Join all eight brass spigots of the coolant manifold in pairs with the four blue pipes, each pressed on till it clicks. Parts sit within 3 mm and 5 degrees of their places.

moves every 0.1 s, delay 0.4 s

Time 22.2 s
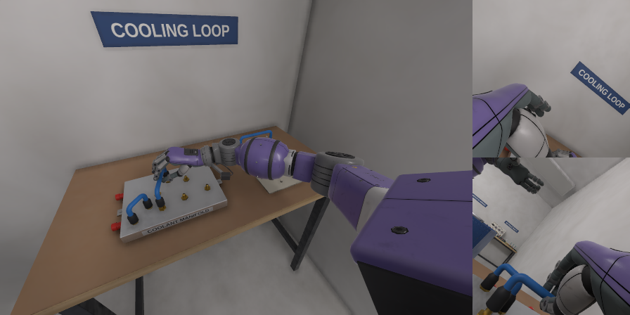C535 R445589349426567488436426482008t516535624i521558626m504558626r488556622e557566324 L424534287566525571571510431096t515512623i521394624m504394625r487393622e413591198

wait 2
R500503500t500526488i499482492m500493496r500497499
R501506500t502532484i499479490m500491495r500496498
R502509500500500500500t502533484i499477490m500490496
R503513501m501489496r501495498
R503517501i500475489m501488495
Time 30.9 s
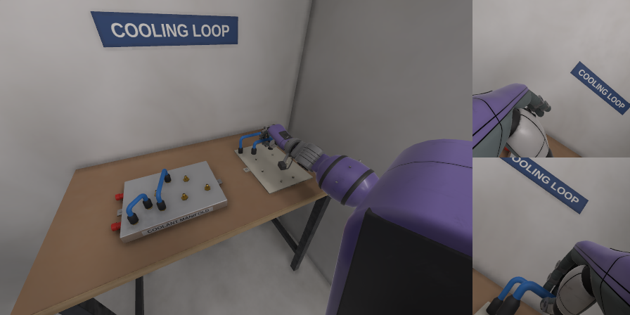C535 R528587403463564567469423556008t515535624i521558625m505558624r487558621e592578294 L424534287566525571571510431096t515512623i521394624m504394625r487393622e413591198

R469493478500481500500
R469495479500481500500
R468497478501481500500
R469498478501481500500
R469499478500481499500
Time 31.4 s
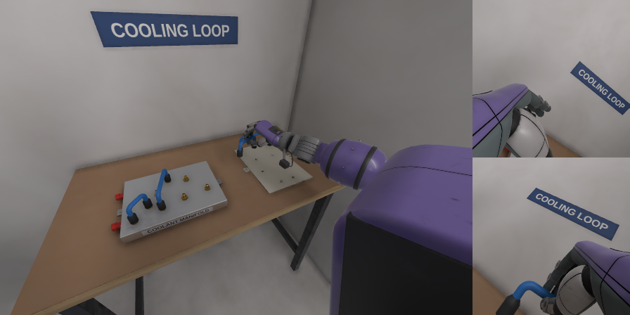C535 R511580390443564552452423541008t515535624i521558625m504558625r487558621e598561300 L424534287566525571571510431096t515512623i521394624m504394625r487393622e413591198

R468499478500480499500
R467500477500480499500
R467501477500480500500
R467501477501481500500
R467501478501481500500
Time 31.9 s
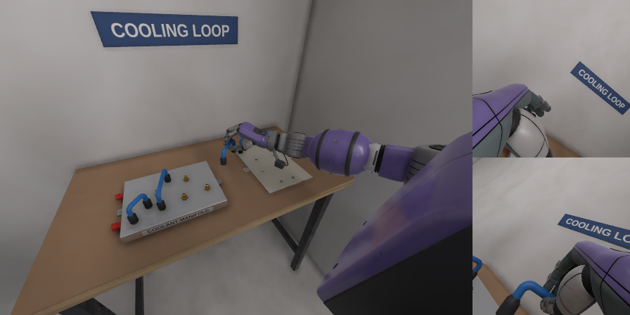C535 R494579378429564531440423522008t515535624i521558625m504558625r487558621e594552309 L424534287566525571571510431096t515512623i521394624m504394625r487393622e413591198

R466501478500481500500
R466502478500481499500
R467503478501484499500
R470505479501487500500
R477509484500492500500
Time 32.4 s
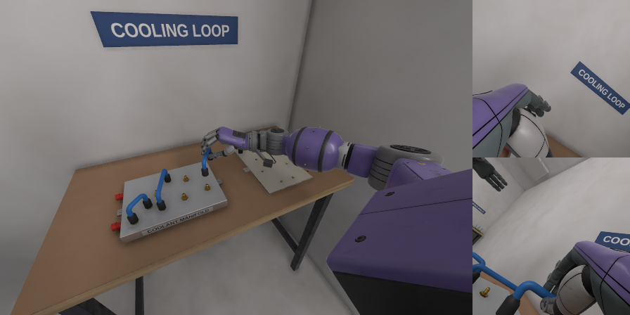C535 R476580366423564505436423499008t515535624i521558625m504558625r487558621e583556317 L424534287566525571571510431096t515512623i521394624m504394625r487393622e413591198

R484511489500496500500t500516495m500495498
R491511494
R497510498
R500506500
hold
